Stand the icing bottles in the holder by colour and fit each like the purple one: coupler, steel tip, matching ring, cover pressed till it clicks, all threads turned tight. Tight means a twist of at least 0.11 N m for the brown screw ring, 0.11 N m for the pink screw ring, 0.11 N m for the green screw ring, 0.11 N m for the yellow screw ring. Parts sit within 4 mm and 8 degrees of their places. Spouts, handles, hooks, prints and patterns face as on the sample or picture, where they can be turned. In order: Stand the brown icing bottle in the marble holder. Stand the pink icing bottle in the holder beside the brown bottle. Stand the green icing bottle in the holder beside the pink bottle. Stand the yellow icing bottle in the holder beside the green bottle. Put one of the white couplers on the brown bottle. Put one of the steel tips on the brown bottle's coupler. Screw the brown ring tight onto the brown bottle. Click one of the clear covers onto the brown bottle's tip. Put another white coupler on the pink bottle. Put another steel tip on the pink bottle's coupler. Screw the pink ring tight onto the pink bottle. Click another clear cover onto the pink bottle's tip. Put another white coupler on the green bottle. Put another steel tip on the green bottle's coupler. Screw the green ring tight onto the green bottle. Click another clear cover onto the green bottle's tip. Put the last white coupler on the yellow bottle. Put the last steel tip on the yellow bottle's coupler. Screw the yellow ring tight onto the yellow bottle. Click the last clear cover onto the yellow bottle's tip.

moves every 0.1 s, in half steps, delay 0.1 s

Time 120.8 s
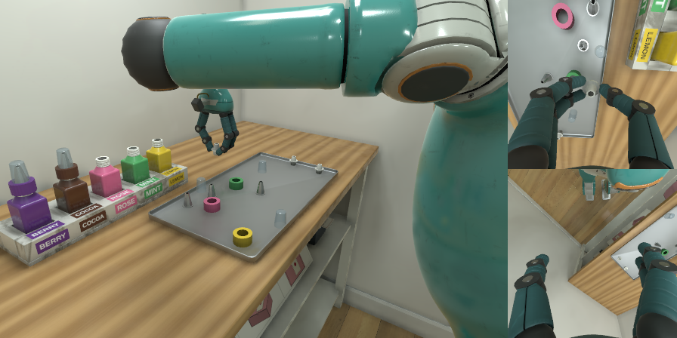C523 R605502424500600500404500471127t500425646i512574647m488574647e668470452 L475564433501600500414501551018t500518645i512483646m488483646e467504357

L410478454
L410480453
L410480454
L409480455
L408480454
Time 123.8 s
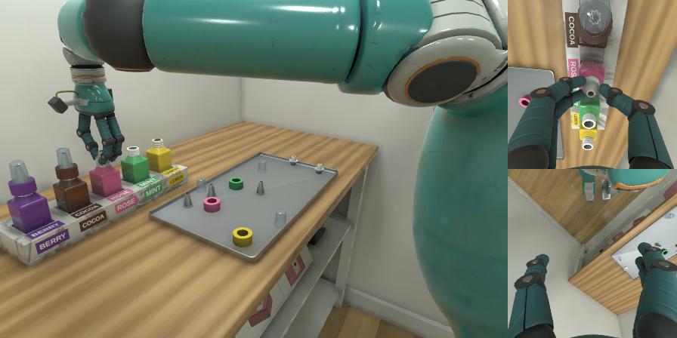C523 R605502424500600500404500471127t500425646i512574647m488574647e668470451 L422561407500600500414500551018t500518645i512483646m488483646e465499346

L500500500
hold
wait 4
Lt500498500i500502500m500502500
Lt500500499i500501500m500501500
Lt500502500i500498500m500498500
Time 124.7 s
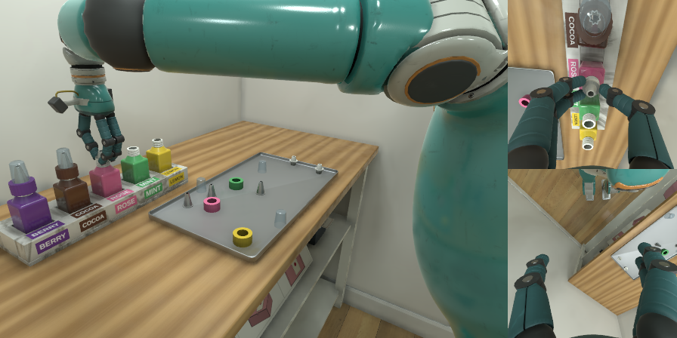C523 R605502424500600500404500471127t500425646i512574647m488574647e668470451 L422561407500600500414500551018t500518645i512483646m488483646e465499346

Lt500503500i500497500m500497500
Lt500504500i500496500m500496500
Li500496500m500496500
hold
Lt500502500i500497500m500497500
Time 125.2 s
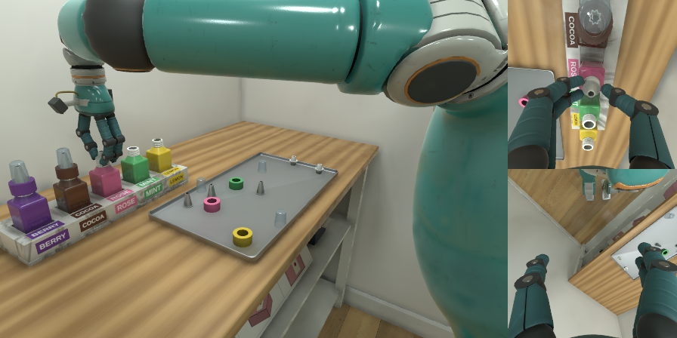C523 R605502424500600500404500471127t500425646i512574647m488574647e668470451 L422561407500600500414500551027t500523645i512479646m488479646e465499346

L500488500t500502501
L500470500
L504460500500502500500
L511460499500506500500
L522474502500512500500
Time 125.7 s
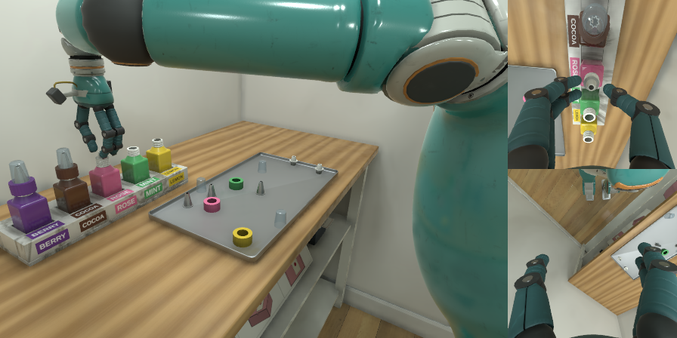C523 R605502424500600500404500471127t500425646i512574647m488574647e668470451 L423555407500600500414500552031t500525646i512476646m488476646e465496345

L536492504500518500500
L549510503500526500500
L558522503500532500500
L563530503500534500500
L565536504502534499500
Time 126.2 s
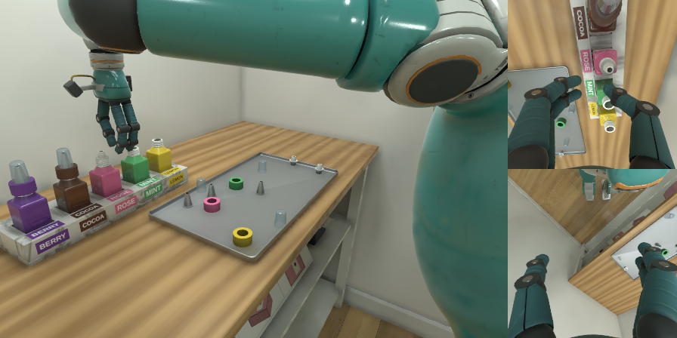C523 R605502424500600500404500471127t500425646i512574647m488574647e668470451 L435556407499600500428500570031t500525646i512476646m488476646e465493338

L565542504502534499500
L567546503499534498500
L565548504499536498500
L565550504500536500500
L561550504500532500500
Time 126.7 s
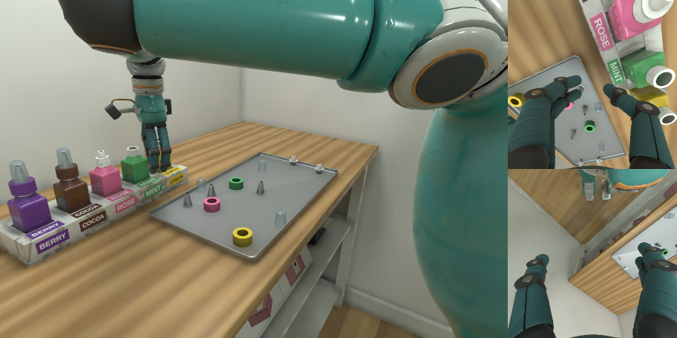C523 R605502424500600500404500471127t500425646i512574647m488574647e668470452 L453567408500600500455500589031t500525646i512476646m488476646e465495336

L554546503500528500500
L543538504500522500500
L532528501500516500500
L518516500500510500500
L507506501
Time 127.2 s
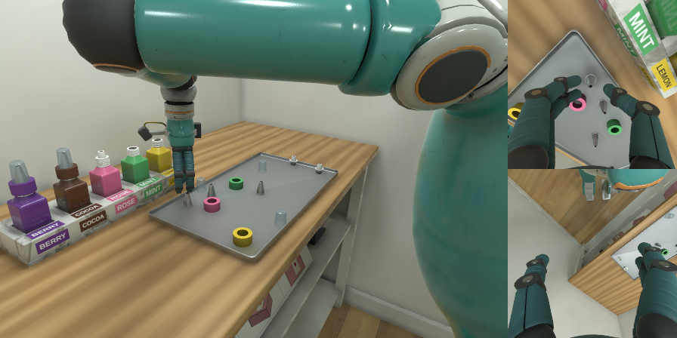C523 R605502424500600500404500471127t500425646i512574647m488574647e668470451 L465578409500600500475500597031t500525646i512476646m488476646e465499337

hold
L500500500
hold
L500506500t500498500i500501500m500501500
L501518502t500495498i500503499m500503499
L499528503499500498500t500499500i500501500m500501500
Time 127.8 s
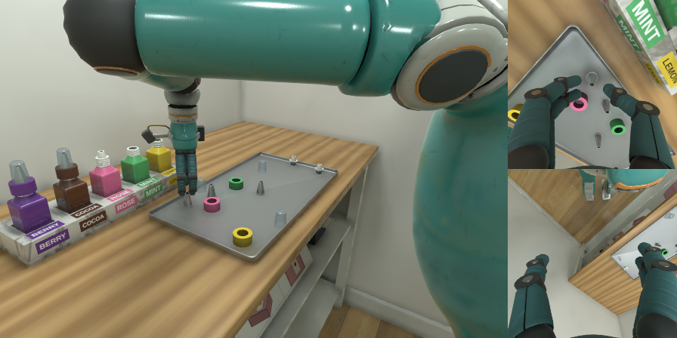C523 R605502424500600500404500471127t500425646i512574647m488574647e668470451 L466579409500600500476500597030t500524645i512477646m488477646e465500337

L499532503t500496499i500503500m500503500
L501530502t500500501i500499500m500500501
L500524500t500496499i500503499m500503499
L500516500t500502500i500500501m500500501
Lt500502500m500499500
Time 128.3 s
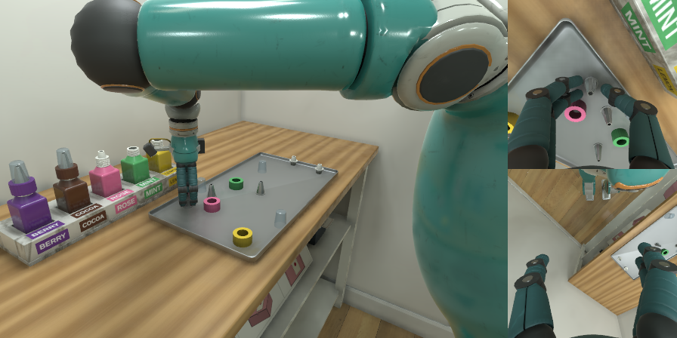C523 R605502424500600500404500471127t500425646i512574647m488574647e668470451 L466586409500600500476500597024t500520645i512479646m488479646e465504338

Lt500503501i500499501m500499501
Lt500501501
hold
Lt500495500i500506500m500506500
hold
Lt500495500m500506500
Lt500495500i500506500m500506500
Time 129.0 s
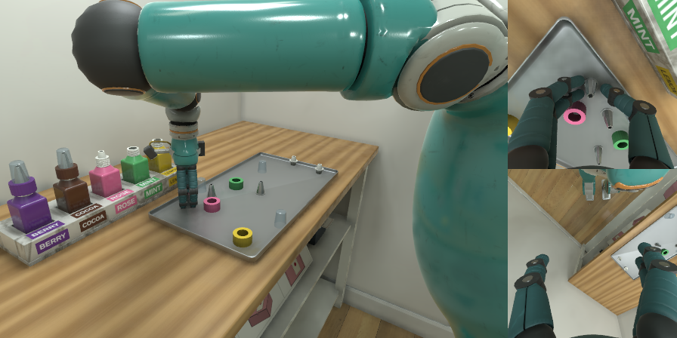C523 R605502424500600500404500471127t500425646i512574647m488574647e668470451 L466587409500600500476500597019t500519645i512483647m488483647e465504338

Lt500495500i500506500m500506500
Lt500495500i500506500m500506500
Lt500495500i500506499m500506499
Lt500501500i500503500m500501500
Lt500497498i500503498m500503498
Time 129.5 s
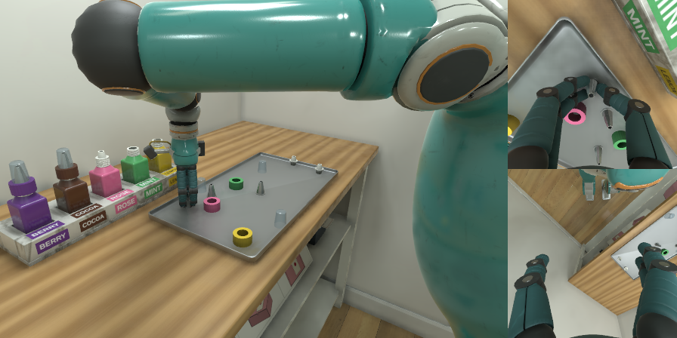C523 R605502424500600500404500471127t500425646i512574647m488574647e668470451 L466587409500600500476500597008t500514646i512489647m488489647e465504338

Lt500493497i500505498m500505498
Lt500490496i500506497m500507497
Lm500506498
L497490499i500507498
L495474498i500507497
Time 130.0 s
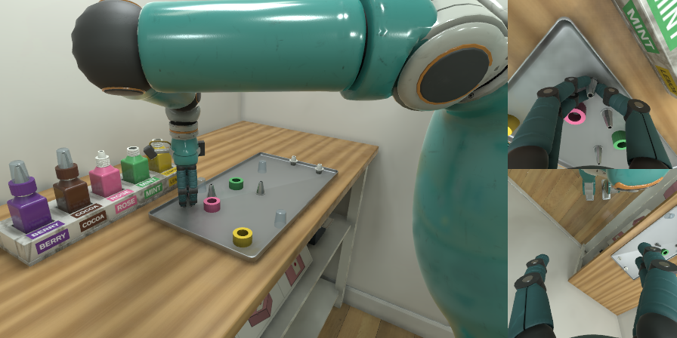C523 R605502424500600500404500471127t500425646i512574647m488574647e668470451 L466587409500600500476500597005t500513645i512489647m488491646e465504338

L484454499
L470438498
L453428497
L442424497
L433424497
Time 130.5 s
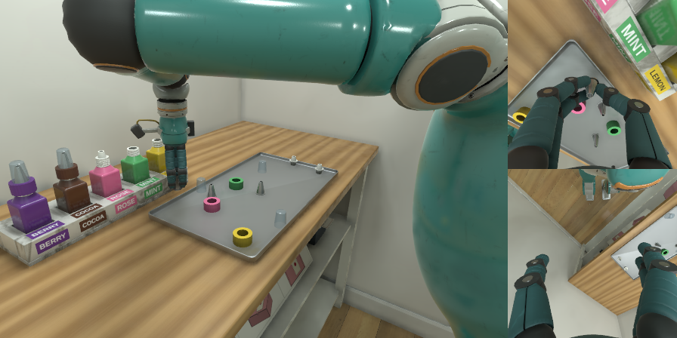C523 R605502424500600500404500471127t500425646i512574647m488574647e668470451 L458572409500600500476500597005t500512645i512490647m488491646e465496336

L427424495
L423434495
L417442496
L414458496
L418474495
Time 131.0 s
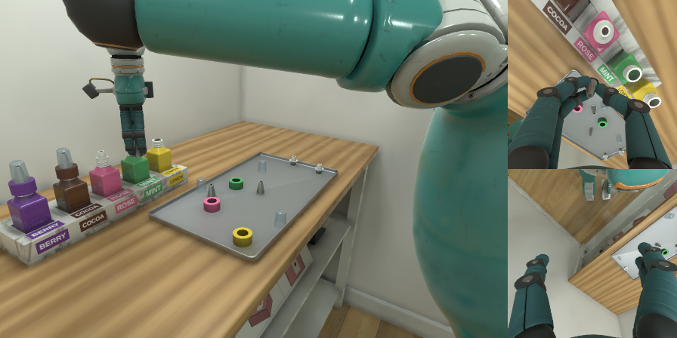C523 R605502424500600500404500471127t500425646i512574647m488574647e668470451 L436553408501600500476500597005t500512645i512490647m488491646e465494340

L435490496
L451498497
L470502498
hold
hold
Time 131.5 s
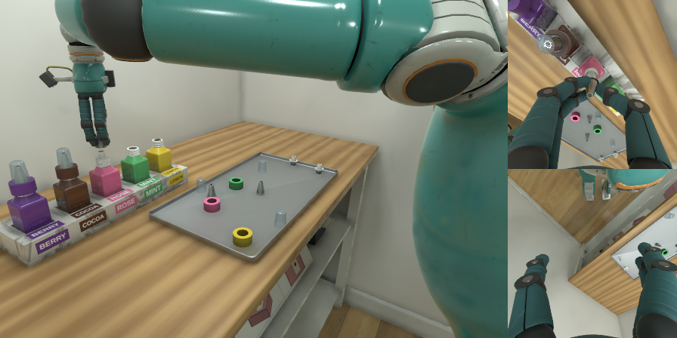C523 R605502424500600500404500471127t500425646i512574647m488574647e668470451 L422551407500600500476500597005t500512645i512490647m488491646e465496346

hold
L500504500
L502508499
L502510499
L501510497
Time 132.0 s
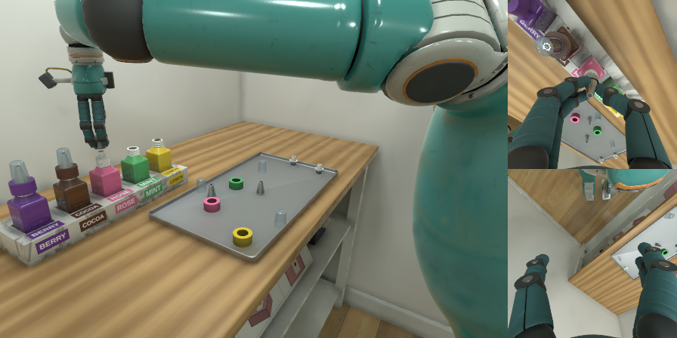C523 R605502424500600500404500471127t500425646i512574647m488574647e668470451 L423552407500600500476500597005t500512645i512490647m488491646e465497345

L500512500
L500512500
L500512500
L500510500
L500512500
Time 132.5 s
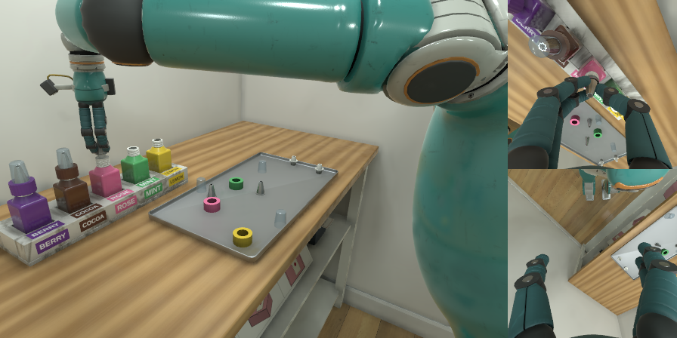C523 R605502424500600500404500471127t500425646i512574647m488574647e668470451 L423555407500600500476500597005t500512645i512490647m488491646e465498345

L500512500
L500510500
hold
L500500500
hold
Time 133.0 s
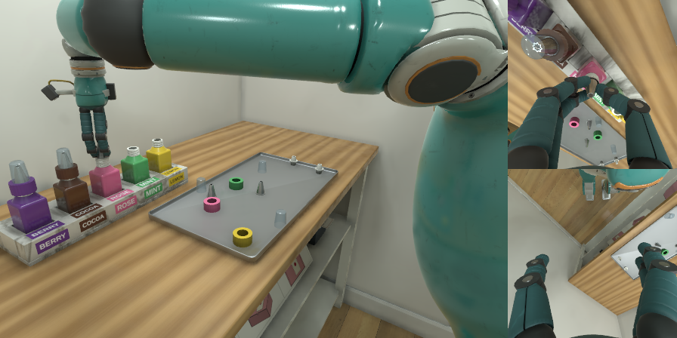C523 R605502424500600500404500471127t500425646i512574647m488574647e668470451 L423557407500600500476500597005t500513645i512489646m488491646e465498345

hold
hold
L500500500
hold
hold
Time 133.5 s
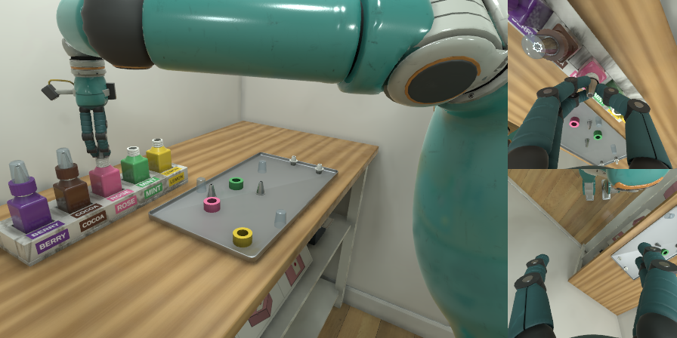C523 R605502424500600500404500471127t500425646i512574647m488574647e668470451 L423557407500600500476500597005t500513645i512489646m488491646e465498345

hold
hold
Lm500504499
L500500500t500496499i500503499m500502500
L500498500t500501500i500499500m500499500
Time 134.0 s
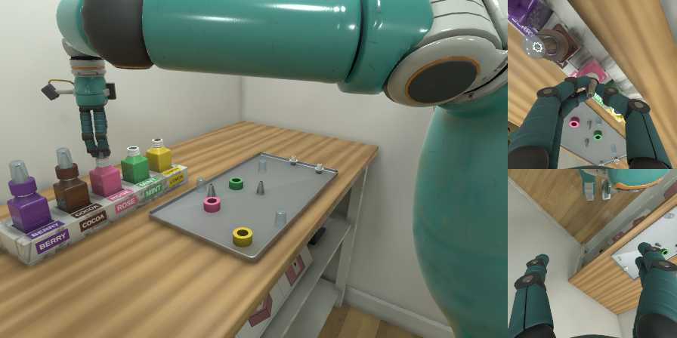C523 R605502424500600500404500471127t500425646i512574647m488574647e668470451 L423557407500600500476500597005t500513645i512489646m488491647e465498345

Lt500502500i500498500m500498500
L500494500t500503500i500497500m500497500
L500478500t500504500i500496500m500496500
L500462500t500508500i500491500m500489500
L504458500500498500500t500516500i500484500m500482500
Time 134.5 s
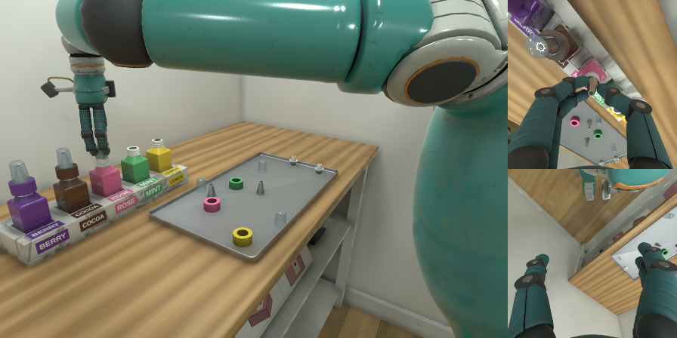C523 R605502424500600500404500471127t500425646i512574647m488574647e668470451 L423554407500600500476500597013t500517645i512485647m488487647e465496345

L512462501500492500500i500485500m500484500
L519476501500486500500t500509500
L527494499500480500500
L536508499500474500500
L543514500500468500500
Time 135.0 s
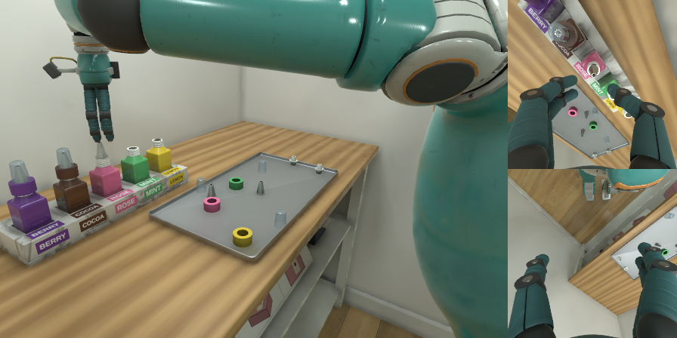C523 R605502424500600500404500471127t500425646i512574647m488574647e668470451 L428548407500600500464500593044t500531645i512470647m488470647e465493341

L547520500500464500500
L547522500500464500500
L547522500502464499500
L547524500502464499500
L549526499501464497500
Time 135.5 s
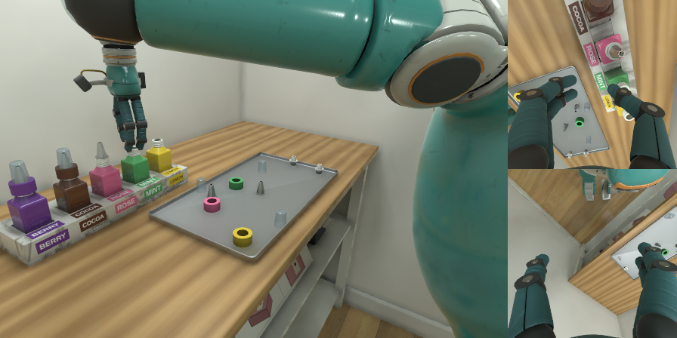C523 R605502424500600500404500471127t500425646i512574647m488574647e668470451 L440553407499600500436499576045t500531645i512469647m488470647e465491335

L547528500499464498500
L547528500500464500500
L547528500500466500500
L546528498500466500500
L547530500502464499500
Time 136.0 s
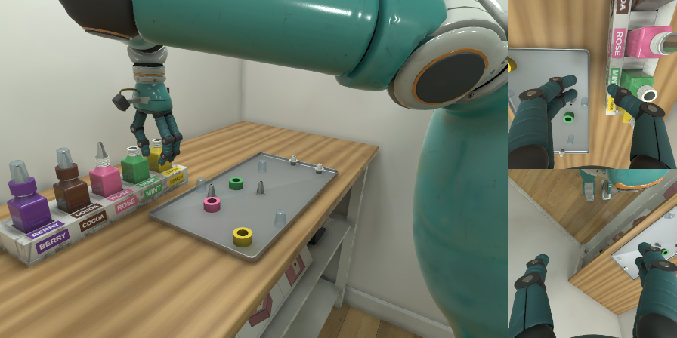C523 R605502424500600500404500471127t500425646i512574647m488574647e668470451 L454560406499600500414500551045t500531645i512469647m488470647e466490333

L547530500502464499500
L547530500500464500500
L547530500500464500500
L547532500502464499500
L547534500501464497500
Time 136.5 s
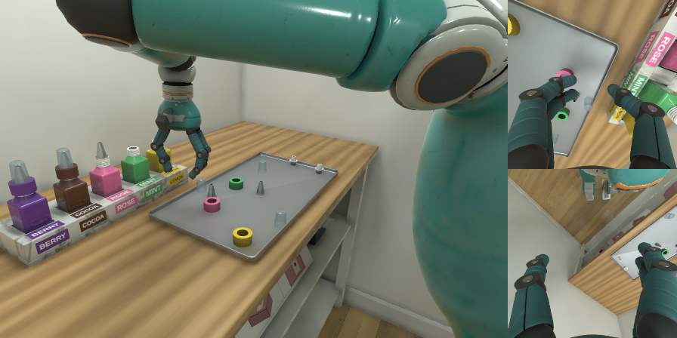C523 R605502424500600500404500471127t500425646i512574647m488574647e668470451 L467569406499600500402499520045t500531645i512469647m488470647e465493334

L546532501499466498500
L543528500500468500500
L537524501500472500500
L528520501500478500500
L518514500500486500500
